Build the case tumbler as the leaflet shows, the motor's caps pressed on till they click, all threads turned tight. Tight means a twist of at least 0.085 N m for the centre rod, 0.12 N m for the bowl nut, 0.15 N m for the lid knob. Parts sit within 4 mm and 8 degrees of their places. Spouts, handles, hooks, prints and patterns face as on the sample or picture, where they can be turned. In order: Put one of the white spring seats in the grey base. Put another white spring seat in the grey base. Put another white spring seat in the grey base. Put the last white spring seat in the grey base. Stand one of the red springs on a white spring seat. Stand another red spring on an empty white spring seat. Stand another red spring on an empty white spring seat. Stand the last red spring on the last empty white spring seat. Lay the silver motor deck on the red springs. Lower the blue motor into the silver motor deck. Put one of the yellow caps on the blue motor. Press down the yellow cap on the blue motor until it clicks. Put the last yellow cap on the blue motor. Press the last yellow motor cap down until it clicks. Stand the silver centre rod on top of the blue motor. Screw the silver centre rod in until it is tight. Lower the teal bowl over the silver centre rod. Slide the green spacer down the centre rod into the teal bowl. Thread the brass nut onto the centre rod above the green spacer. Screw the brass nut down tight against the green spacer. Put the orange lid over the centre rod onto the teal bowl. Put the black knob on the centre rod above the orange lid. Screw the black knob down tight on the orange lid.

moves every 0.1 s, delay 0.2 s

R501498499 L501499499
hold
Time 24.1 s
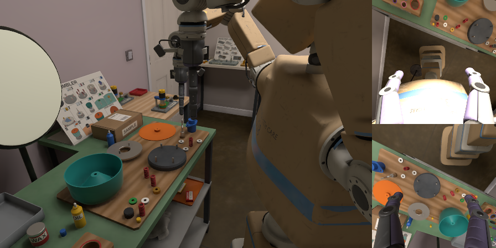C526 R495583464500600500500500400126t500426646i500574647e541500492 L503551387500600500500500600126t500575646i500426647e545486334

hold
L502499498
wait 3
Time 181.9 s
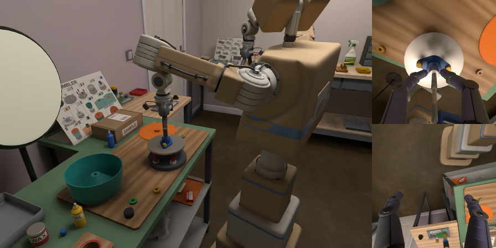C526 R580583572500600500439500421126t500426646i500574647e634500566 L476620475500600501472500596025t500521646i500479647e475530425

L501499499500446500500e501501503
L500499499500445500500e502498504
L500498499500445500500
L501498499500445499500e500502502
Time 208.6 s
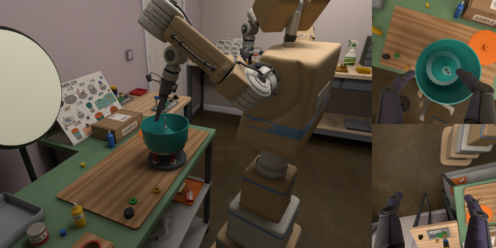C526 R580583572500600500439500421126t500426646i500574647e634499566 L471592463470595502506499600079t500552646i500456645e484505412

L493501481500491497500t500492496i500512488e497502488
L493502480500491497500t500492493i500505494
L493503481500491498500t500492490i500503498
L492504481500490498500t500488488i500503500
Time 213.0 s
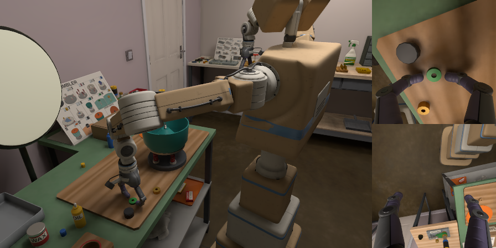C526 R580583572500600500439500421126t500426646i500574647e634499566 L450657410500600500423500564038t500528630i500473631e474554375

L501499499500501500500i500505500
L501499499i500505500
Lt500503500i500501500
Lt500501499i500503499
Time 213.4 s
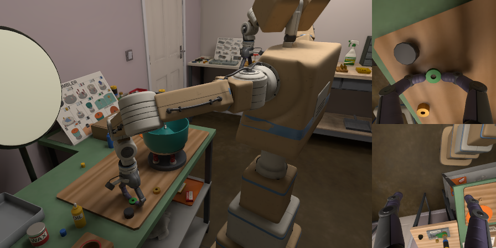C526 R580583572500600500439500421126t500426646i500574647e634499566 L449657410500600500424500565026t500521630i500478631e474554375

Lt500498498i500505497
L501498500i500507497
L502491502
L503482504500498500500t500495499i500507498
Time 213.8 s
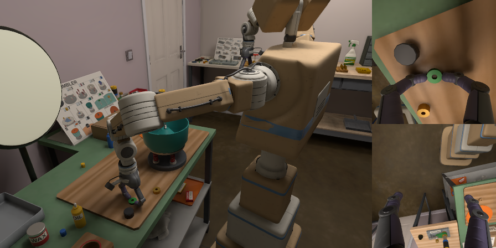C526 R580583572500600500439500421126t500426646i500574647e634499566 L450657410500600500424500565025t500522629i500481629e474554375

L506471512500494500500
L510462521500490500500
L512457527500487500500t500495498i500508498
L513456529500485500500i500508497e495479514
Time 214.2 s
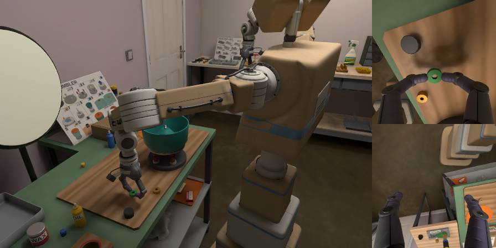C526 R580583572500600500439500421126t500426646i500574647e634499566 L452646415500600500419500558023t500521630i500481630e474549374

L513456530500485499500t500494498e495473520
L513457530500485499500e496468523
L514456530499485499500e497469525
L513457530500485499500e500467527
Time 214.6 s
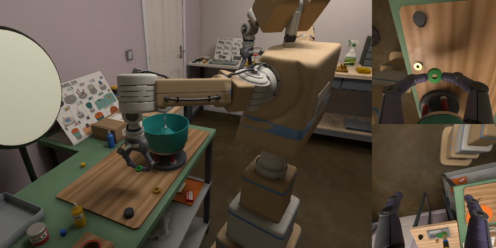C526 R580583572500600500438500421126t500426646i500574647e634500566 L457628428499600501408499538023t500521630i500481630e473538381

L514460531500484499500e503465528
L514461532500483500500e506464531
L515467534500483500500e506471532
L515475534500483499500e505481532
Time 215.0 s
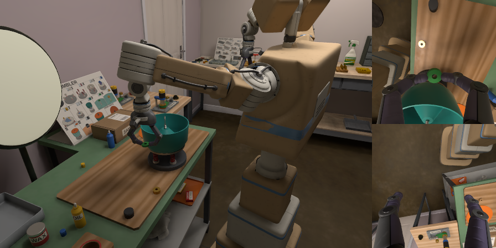C526 R580583572500600500439500421126t500426646i500574647e634499566 L462610442499600500401499515023t500521630i500481630e474523392

L515481534500482499500e505486533
L515485534500482499500e507486534
L515487536501482500500e508489535
L514490534501483500500e507495532
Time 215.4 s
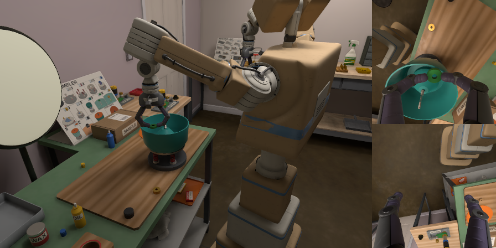C526 R580583572500600500439500421126t500426646i500574647e634499566 L469601457500600499401500488023t500521630i500481630e477515406

L514492532501483500500e507498532
L513494528500485500500e509497529
L510497520500489500500e509496522
L506498512501493500500e506497514
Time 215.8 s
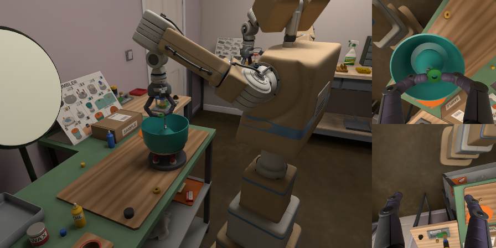C526 R580583572500600500439500421126t500426646i500574647e634499566 L474598472500600500406500465023t500521630i500481630e480513420

L503499504e503498506
L501499500501499500500e501500503
hold
hold
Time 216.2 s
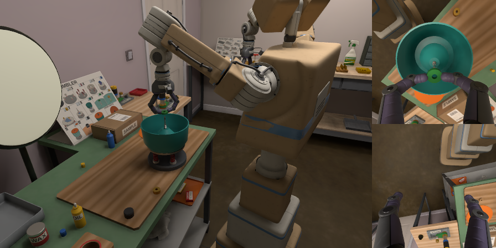C526 R580583572500600500439500421126t500426646i500574647e634499566 L476598476500600500409500459023t500521630i500481630e482512423

hold
hold
L500499498
L500499497
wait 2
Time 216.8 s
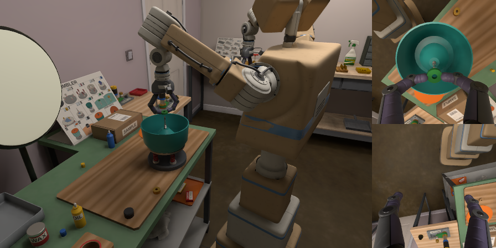C526 R580583572500600500439500421126t500426646i500574647e634499566 L476598475500600500409500459023t500521630i500481630e482512422

hold
L501504499
L502508499
L501510498
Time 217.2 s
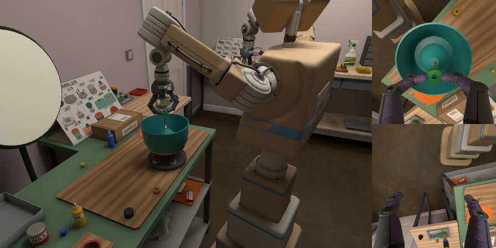C526 R580583572500600500439500421126t500426646i500574647e634499566 L476599475500600500409500459023t500521630i500481630e482512422

L501510498
L501513499500500500500
L501516499
L500517499
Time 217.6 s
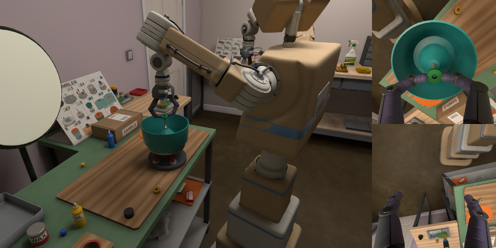C526 R580583572500600500439500421126t500426646i500574647e634499566 L476604475500600500409500459023t500521630i500481630e480515423

L500517498
L500516498
L501515498
L501511499
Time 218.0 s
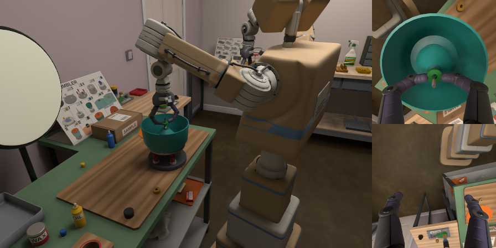C526 R580583572500600500439500421126t500426646i500574647e634499566 L476612475500600500409500459023t500521630i500481630e478520425

L501508498
hold
hold
hold
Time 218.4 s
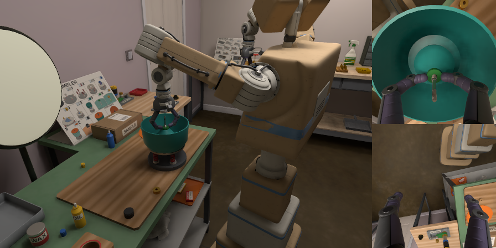C526 R580583572500600500439500421126t500426646i500574647e634499566 L476616475500600500409500459023t500521630i500481630e477523425

Lt500497499i500504499
L500499499t500499500i500501500
Lt500502500i500498500
L501498499t500505500i500496500
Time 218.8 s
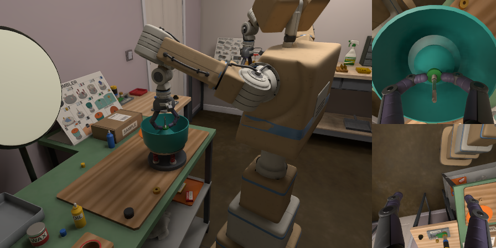C526 R580583572500600500439500421126t500426646i500574647e634499566 L476616475500600500409500459024t500521630i500480631e477523425

L501492499500501500500t500507501i500493500
L501484498t500501500i500498500
L500476498500500500500t500503500i500496500
L500471497500499500500t500501499
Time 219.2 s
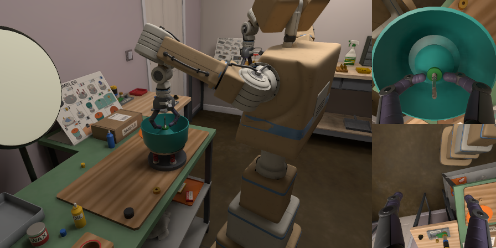C526 R580583572500600500439500421126t500426646i500574647e634499566 L476613475500600500409500460035t500527631i500475631e478521425

L499467489500495500500e506480488
L498468479500491500500
L497483468500487500500
L496500460500484499500
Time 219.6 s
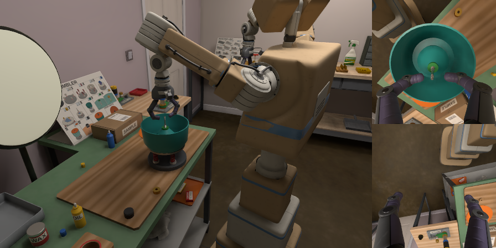C526 R580583572500600500439500421126t500426646i500574647e634499566 L475600471500600500412500453037t500527630i500473631e480513418

L495507456500482499500
L495509456499481500500
L496509458499482500500
L496509457499482500500e498510462
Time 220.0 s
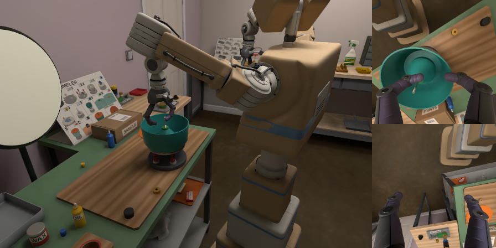C526 R580583572500600500439500421126t500426646i500574647e634499566 L473602453500600501427500432038t500527630i500473631e476516401

L496510457500482500500e501511463
L496513459500482500500e502514465
L497524463499484500500
L497535469499486500500
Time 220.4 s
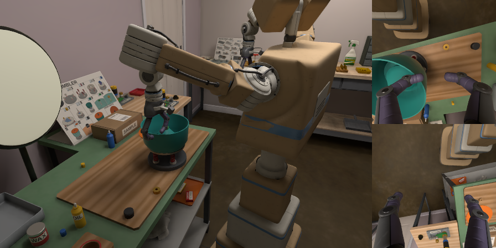C526 R580583572500600500439500421126t500426646i500574647e634499566 L471607435500600501448501414038t500527630i500473631e477521384

L498544479500491500500
L500549487500495500500
L501550492500497501500e492530502
L501550494500497501500e493536502
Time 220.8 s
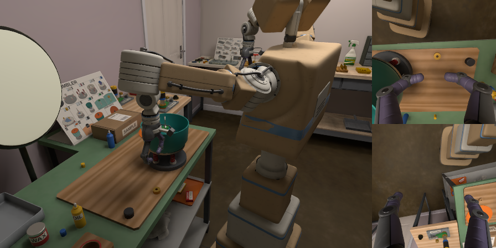C526 R580583572500600500438500421126t500426646i500574647e634499566 L470626425501600500462500408038t500527630i500473631e475533377

L500543495e496536501
L501537495500498501500
L501525497
L501515498
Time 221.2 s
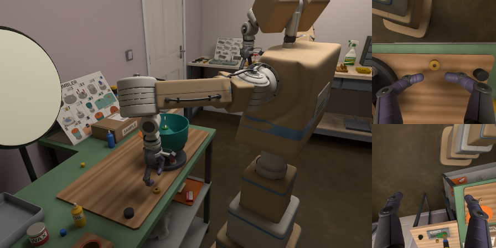C526 R580583572500600500438500421126t500426646i500574647e634500566 L470645423500600499465500406038t500527630i500473631e473547378

L501506499
hold
hold
hold
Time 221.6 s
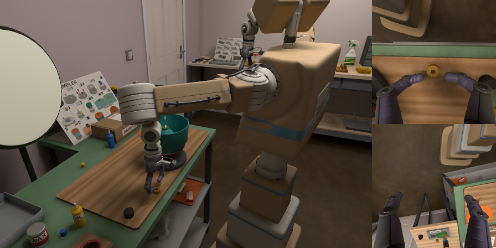C526 R580583572500600500439500421126t500426646i500574647e634500566 L470650422500600500465500406038t500527630i500473631e472549378

hold
hold
L501498501
L501498502
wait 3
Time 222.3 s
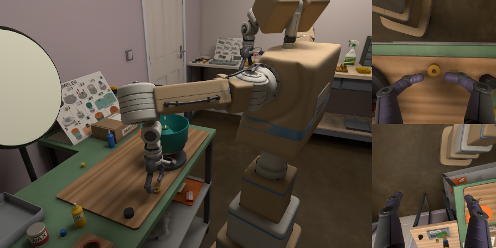C526 R580583572500600500439500421126t500426646i500574647e634500566 L470650423500600500465500406038t500527630i500473631e472549379

L501504499
L501509499
L501512499
L501513500
L501510500
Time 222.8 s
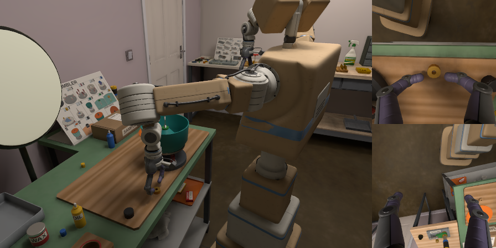C526 R580583572500600500439500421126t500426646i500574647e634500566 L470653423500600500465500406038t500527630i500473631e472551380

L501505500501500500500t500494500i500505499
L501502499
Li500505500
Li500505500
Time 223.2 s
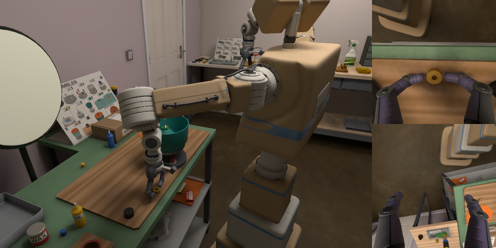C526 R580583572500600500439500421126t500426646i500574647e634500566 L470657423500600500465500406033t500525630i500475631e472553380

Lt500499500i500505500
Lt500502499i500501499
L501499500500501500500t500500499i500504498
Lt500496498i500508496
L501497500t500495498i500509496
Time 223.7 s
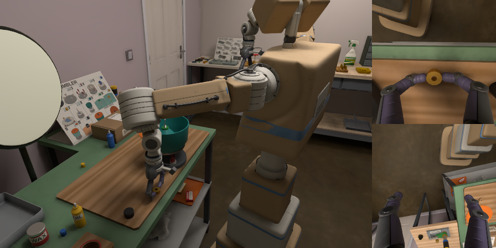C526 R580583572500600500439500421126t500426646i500574647e634500566 L470657423500600500465500406027t500523630i500479631e472553380

L501491500t500493497i500510496
L501482500i500509497
L502469501500499500500
L502456503500498500500t500493498
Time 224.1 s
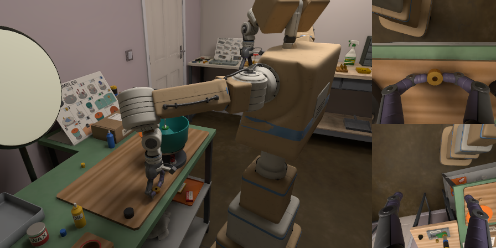C526 R580583572500600500439500421126t500426646i500574647e634500566 L469655423500600500465500406024t500522629i500481630e472551379

L501449504
L501447504499498500500
L502447505499497499500e502471501
L502447507499497499500e503463506
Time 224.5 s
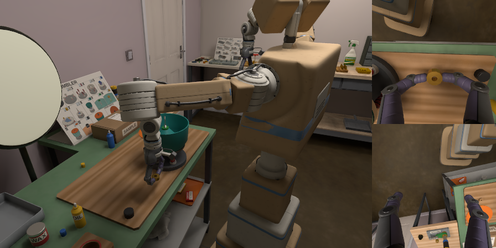C526 R580583572500600500439500421126t500426646i500574647e634500566 L470636424500600501466501406024t500521630i500481630e474543376

L502448513500495500500e505458512
L503452518499492500500e504463517
L505460528499488499500e503463528
L506472536500484499500e502469537
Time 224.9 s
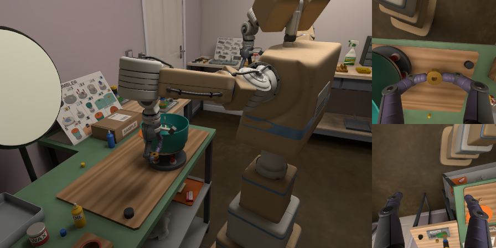C526 R580583572500600500438500421126t500426646i500574647e634499566 L470614429499600501473501404024t500521630i500481631e476527379

L505479540500482500500
L505484540500483500500
L506487540500483500500
L506489539501483500500
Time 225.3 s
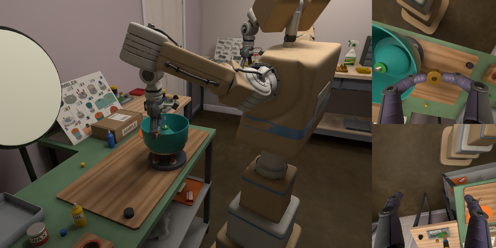C526 R580583572500600500439500421126t500426646i500574647e634499566 L472603444500600500497500400024t500521630i500481631e476517395

L506491539501482500500e507489539
L506493538501483500500e510489539
L505494535501485500500e509495535
L504496530501486500500
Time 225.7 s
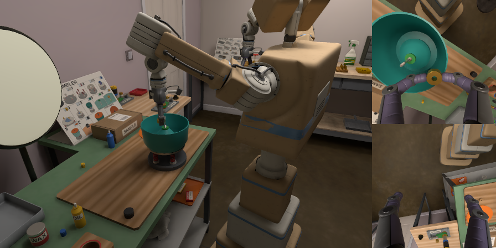C526 R580583572500600500439500421126t500426646i500574647e634499566 L474599462500600500523500403024t500521630i500481631e479512412

L503497522501490500500
L502498512500494500500i500510495
L501498504
L501499500
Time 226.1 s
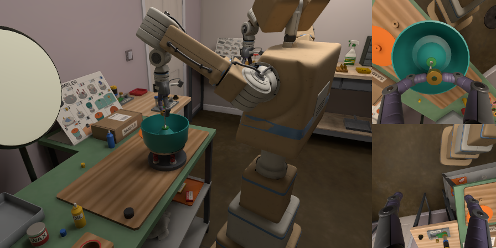C526 R580583572500600500439500421126t500426646i500574647e634499566 L476598475500600500540500408024t500521630i500481631e482512422

L501499498501500500500
hold
hold
hold
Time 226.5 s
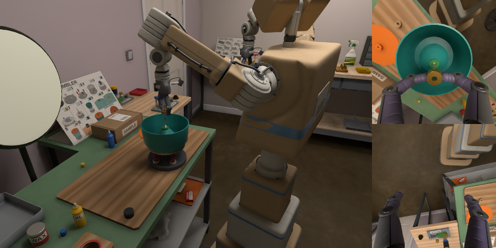C526 R580583572500600500439500421126t500426646i500574647e634499566 L476598475500600500542500409024t500521630i500481630e482513423

hold
L500499498
L499499497
hold
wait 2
